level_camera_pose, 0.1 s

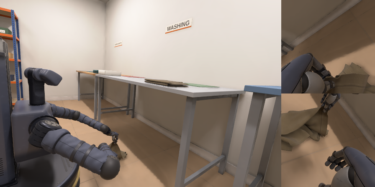R -184 711 904, 0 100 1, 35 -1 94, 42, tips 15 18 124, 21 76 126, 4 76 125, -12 77 122, -28 79 109. L -197 706 1213, 9 99 11, -61 14 -78, 0, tips 15 -38 126, 18 -53 126, 5 -50 127, -13 -47 121, -28 -49 109. Base. Camera 879, 1 16 99, 100 -8 0
R454678476500600501535499594042t500500500i500500500m500500500r500500500l500500500 L451677553509599511439514422000t500500500i500500500m500500500r500500500l500500500 B500500500

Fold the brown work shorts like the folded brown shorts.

R453677477500600500534500594042 L451672558509599511437514424001t504464483i501517493m500512494
